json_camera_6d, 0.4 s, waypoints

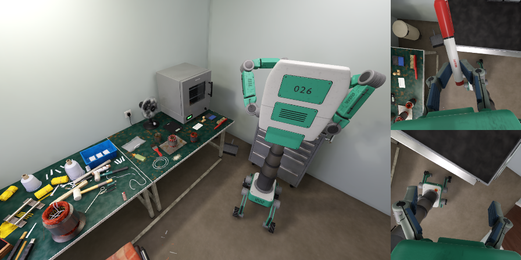R 1102 -163 1630, 8 68 73, 90 27 -35, 116. L 809 -462 1732, 15 55 82, 90 27 -34, 17. Base. Camera 1351, -1 -79 -61
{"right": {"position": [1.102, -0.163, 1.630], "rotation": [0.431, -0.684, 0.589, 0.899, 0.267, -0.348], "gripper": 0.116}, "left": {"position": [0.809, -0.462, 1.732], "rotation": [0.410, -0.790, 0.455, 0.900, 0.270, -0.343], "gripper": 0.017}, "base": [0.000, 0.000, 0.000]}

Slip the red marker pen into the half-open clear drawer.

{"right": {"position": [1.101, -0.163, 1.630], "rotation": [0.430, -0.676, 0.598, 0.899, 0.265, -0.347], "gripper": 0.116}, "left": {"position": [0.808, -0.462, 1.733], "rotation": [0.416, -0.790, 0.450, 0.896, 0.273, -0.350], "gripper": 0.000}, "base": [0.083, -0.048, -0.210]}
